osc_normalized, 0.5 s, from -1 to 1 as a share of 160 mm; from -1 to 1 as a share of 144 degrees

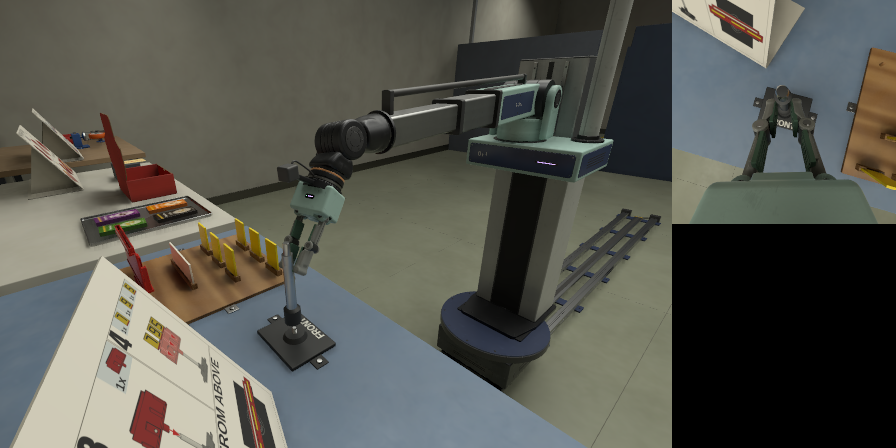R 1028 104 140, 61 18 -77, 29 -96 0, 17. Camera 1286 540 419, -57 -72 -39, -78 63 -3

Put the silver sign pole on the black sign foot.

[-0.005, 0.004, -0.056, 0.000, 0.000, 0.000, 1.00]
